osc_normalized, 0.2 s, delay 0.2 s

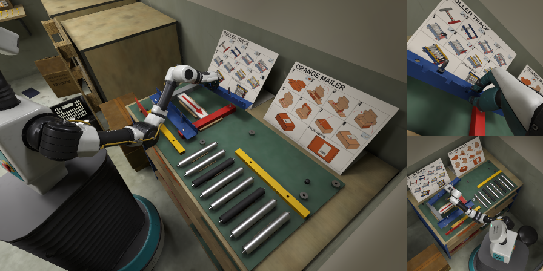R 719 -348 125, 29 -15 -95, 84 -43 33, 0, tips 14 39 125, 23 52 126, 8 54 125, -10 42 56, -22 42 51. Base. Camera -102 -780 757, 58 37 -73, 47 -88 -6

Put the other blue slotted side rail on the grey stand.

[0.026, 0.069, 0.007, 0.000, 0.000, 0.000, 1.00, 0.000, 0.000, 0.000, 0.000, 0.000, 0.000, 0.000, 0.000, 0.000, 0.000, 0.000, 0.000, 0.000, 0.000, 0.000, 0.000, 0.000, 0.000]
